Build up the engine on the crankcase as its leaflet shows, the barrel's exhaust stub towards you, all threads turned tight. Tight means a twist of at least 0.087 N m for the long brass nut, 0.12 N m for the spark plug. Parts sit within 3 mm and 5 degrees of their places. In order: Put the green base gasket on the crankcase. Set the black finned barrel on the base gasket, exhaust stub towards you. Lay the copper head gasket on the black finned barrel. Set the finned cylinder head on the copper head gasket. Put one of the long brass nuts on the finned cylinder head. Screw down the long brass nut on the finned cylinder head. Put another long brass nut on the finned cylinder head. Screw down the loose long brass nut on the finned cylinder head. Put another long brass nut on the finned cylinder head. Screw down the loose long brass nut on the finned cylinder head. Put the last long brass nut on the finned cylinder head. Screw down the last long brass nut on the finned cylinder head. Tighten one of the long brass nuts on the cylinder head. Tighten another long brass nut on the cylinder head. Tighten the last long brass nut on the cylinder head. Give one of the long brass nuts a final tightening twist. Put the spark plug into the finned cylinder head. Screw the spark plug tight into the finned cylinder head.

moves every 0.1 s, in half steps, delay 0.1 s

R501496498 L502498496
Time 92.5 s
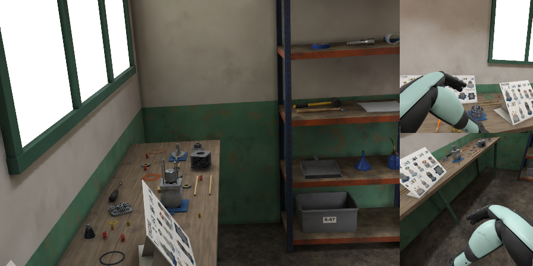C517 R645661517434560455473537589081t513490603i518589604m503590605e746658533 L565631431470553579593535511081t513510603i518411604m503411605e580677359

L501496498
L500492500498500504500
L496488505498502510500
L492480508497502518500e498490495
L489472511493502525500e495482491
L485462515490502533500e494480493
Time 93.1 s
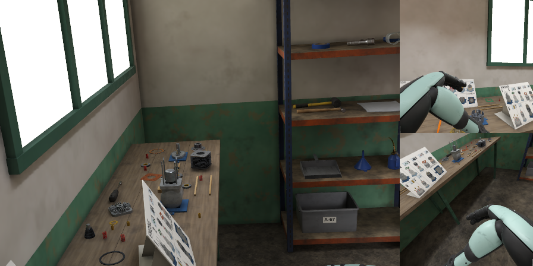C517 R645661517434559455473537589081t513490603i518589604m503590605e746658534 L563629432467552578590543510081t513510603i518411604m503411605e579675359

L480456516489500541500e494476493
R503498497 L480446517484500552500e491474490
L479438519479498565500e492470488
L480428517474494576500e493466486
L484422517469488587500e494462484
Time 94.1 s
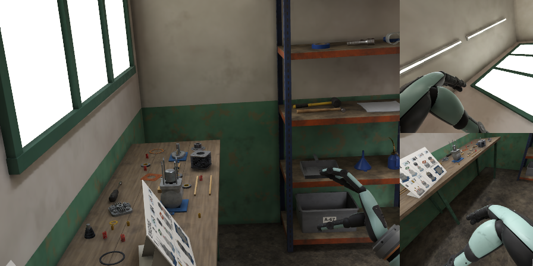C517 R645661517434559455473537589081t513490603i518589604m503590605e746658533 L554593443411494546475589463081t513510603i518411604m503410605e576655352

L520478528426446647500e505456474
L514504528425442651500e507460475
L500530526423440650500e508464471
L481552520421440649500
L462572508417444647500
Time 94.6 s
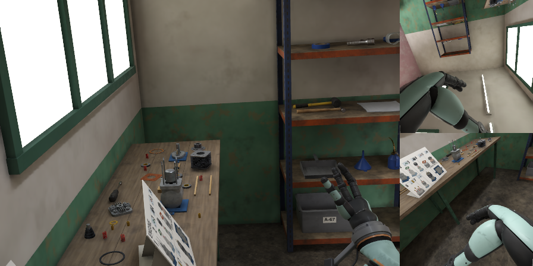C517 R645661517434559455473537589081t513490603i518589604m503590605e746658533 L558588451460419542462472412081t513510603i518411604m503410605e577643344

R501496498 L439588491412450639500
L417596471407456630500
L401596447403462620500e515470474
L390592420398468606500e515476476
L387586397396472590500e514474478
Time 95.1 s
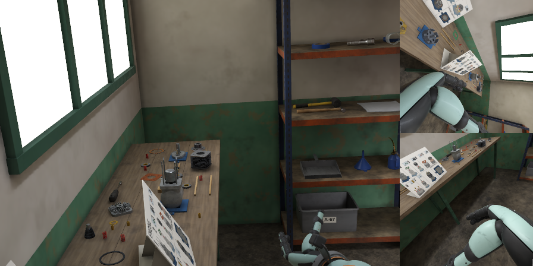C517 R645661517434559455473537589081t513490603i518589604m503590605e746658533 L541615448517474595572438470081t513510603i518411604m503410605e581635336

L390574377397474573500e513480480
L399556361401474560500e516482478
L413542352404476546500e515484480
L431528351412478532500e510486487
L448514358421478521500e513486486
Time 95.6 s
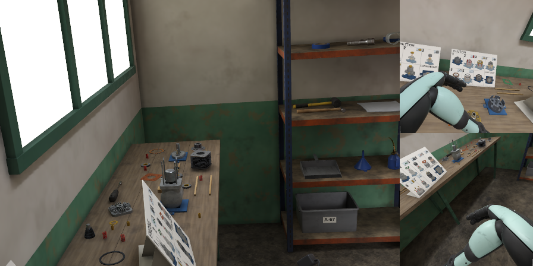C517 R645661516434560455473537589081t513490603i518589604m503590605e746658534 L510638412482566573597500524081t513510603i518411604m503410605e585630329

L462508371431480514500e508486492
L474502389442482508500e508492492
L485496409455486503500e504496495
L491496429467488501500
L496496453476492501500
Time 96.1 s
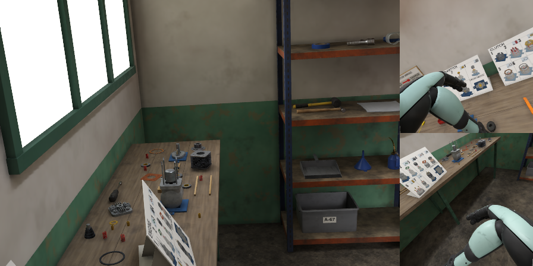C517 R645661516434560455473537589081t513490603i518589604m503590605e746658534 L499641377465592519591528531081t513510603i518411604m503410605e589627325

L499496476487496499500
L501496492496498500500
hold
hold
L503496499
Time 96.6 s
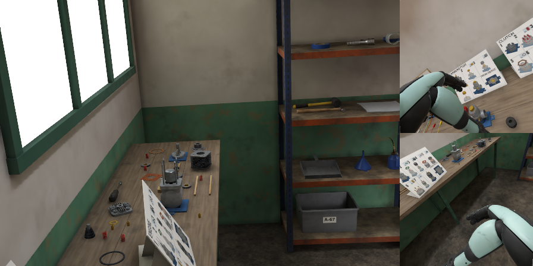C517 R645661516434560455473537589081t513490603i518589604m503590605e746658534 L498641369464593507589532531081t513510603i518411604m503410605e589626325

hold
L505494498
L505494498
hold
L503496499
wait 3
R496494505504498502500
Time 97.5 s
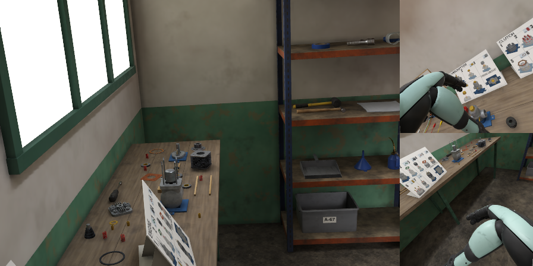C517 R645661516434560455473537589081t513490603i518589604m503590605e746658534 L499640369464593507589532531081t513510603i518411604m503410605e589626324

R482490516507494503500e485502509
R468486530512490507500e473506512
R453480543518486508500e462506518
R441478555525484508500e449504522
R432476567534482508500e445498522
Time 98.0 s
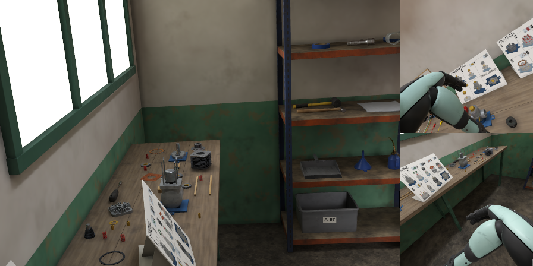C517 R637659523435561455464528589081t513490603i518589604m503590605e740659536 L499641369464593507589532531081t513510603i518411604m503410605e589626324

R427474575541482507500e436492523
R424474581548484505500e432488521
R424474585554486501500e433482519
R430470587555488498500e436474516
R440468590557490494500e441470512
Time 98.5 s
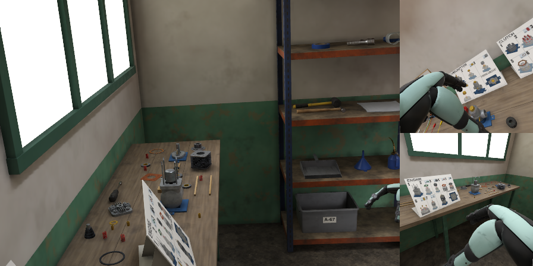C517 R617653545440574471449491585081t513490603i518589604m503590605e723655542 L499640369464593507589532531081t513510603i518411604m503410605e589626324

R452466586558494492500e447466508
R465464576554496491500e459466504
R478466567545498491500e466472503
R486470553536500492500e473476502
R493478536526500496500e485484500
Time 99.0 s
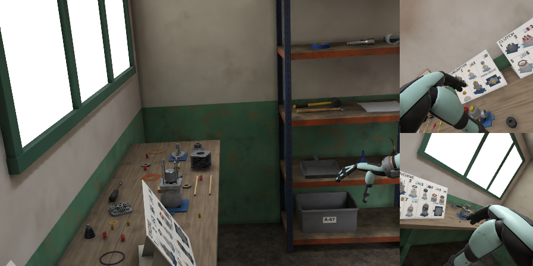C517 R604645568448585507440458568081t513490603i518589604m503590605e710646544 L499640369464593507589532531081t513510603i518411604m503410605e590626324

R498484519513502499500
R502492505504502500500
hold
hold
hold
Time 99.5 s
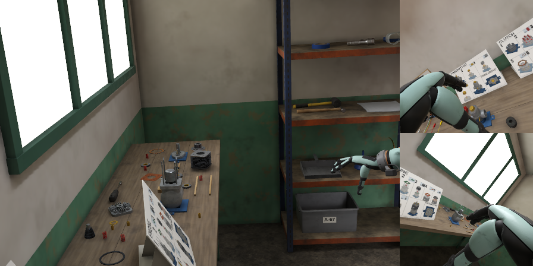C517 R603643574450585517439452563081t513490603i518589604m503590605e708643544 L499640369464593507589532531081t513510603i518411604m503410605e590626324

hold
hold
R505494498
hold
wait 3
B504501497
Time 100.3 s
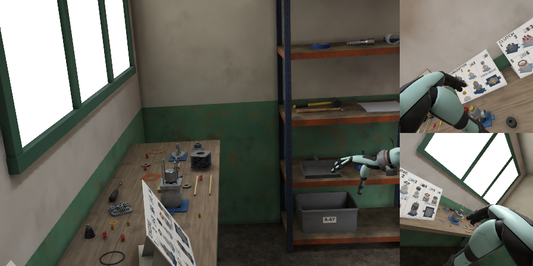C517 R603642574450585517439452563081t513490603i518589604m503590605e709643544 L499640369464593507589532531081t513510603i518411604m503410605e590626324

B511502493
B517504489
B523505485
B530506482
B536508478
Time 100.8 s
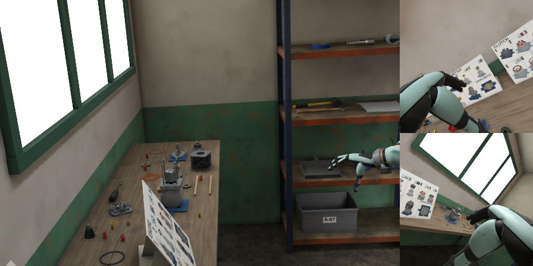C517 R601642580451585519442452566081t513490603i518589604m503590605e705643546 L489640380465593509591532528081t513510603i518411604m503410605e579626330

B541509474
B546509471
B551510468
B554511466
B558511463
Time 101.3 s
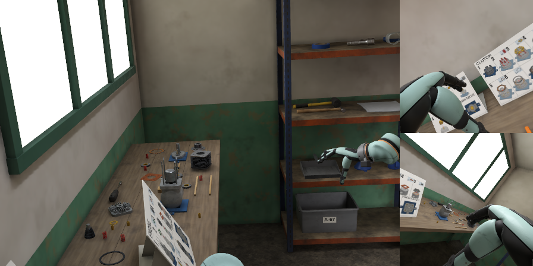C517 R596642596453585524450452572081t513490603i518589604m503590605e697643551 L462640410466593512593532518081t513510603i518411604m503410605e549626350

B561511461
B564512460
B565513460
B566513459
B566512458
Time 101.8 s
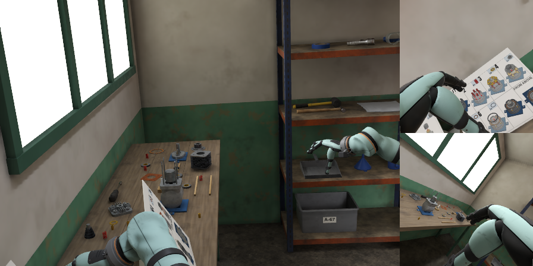C517 R592642621458585531461452579081t513490603i518589604m503590605e685643560 L431641457468593517595532503081t513510603i518411604m503410605e509626383

B566512458
B565512459
B563512461
B560512462
B557511464
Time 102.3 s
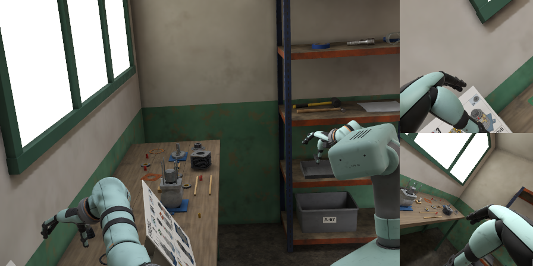C517 R592642647463585537474452584081t513490603i518589604m503590605e675643572 L408641510471593522594532488081t513510603i518411604m503410605e472626425

B554510466
B550510468
B545509472
B540508475
B535507478
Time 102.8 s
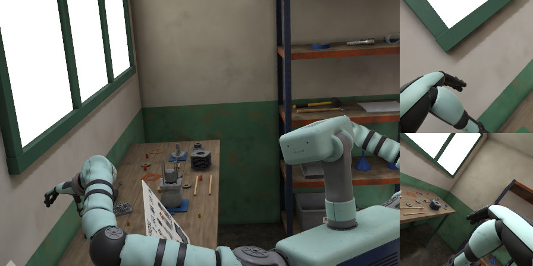C517 R595643666468585542485452586081t513490603i518589604m503590605e668643582 L395641554474593525592532477081t513510603i518411604m503410605e448626462

B529506482
B522505486
B516504490
B510502494
hold
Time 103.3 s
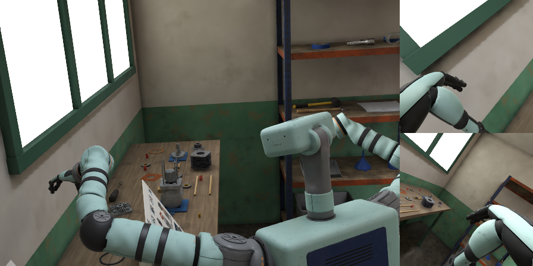C517 R597642675471585543490452587081t513490603i518589604m503590605e665643588 L391641575476593527590532471081t513510603i518411604m503410605e438625482

R504496495
hold
hold
hold
hold
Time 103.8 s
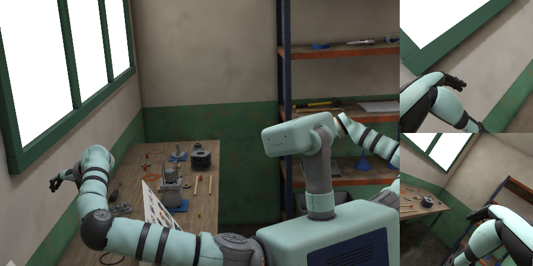C517 R598642675471585544490452587081t513490603i518589604m503590605e665643588 L392640575476593527590532471081t513510603i518411604m503410605e437626484

hold
hold
hold
Lm500501500
L501498498i498500500m500516499
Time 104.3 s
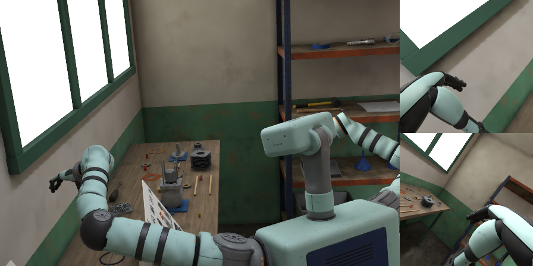C517 R598642675471585544490452587081t513490603i518589604m503590605e665643588 L392640575476593527590532471081t513510603i518411604m503410605e437626484

Li497500500m500537488
Li496500500m501548468
Li497500500m502538463
Li498500500m502518471
hold
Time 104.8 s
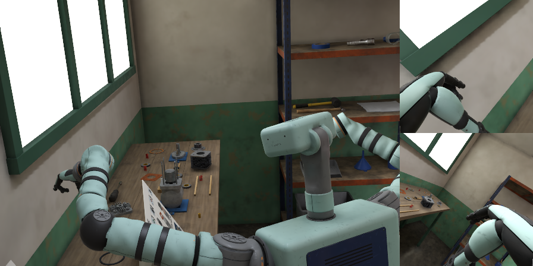C517 R598642675471585544490452587081t513490603i518589604m503590605e664643588 L391641575476593527590532471062t513510603i514411604m505461574e437626484

Lm500502494
Li500501500m500500496
L500504496498500499500t500494501i500506501m500500497
L495516491497498497500t500491500i499510498
L487538486494496493500t500488495i500514490
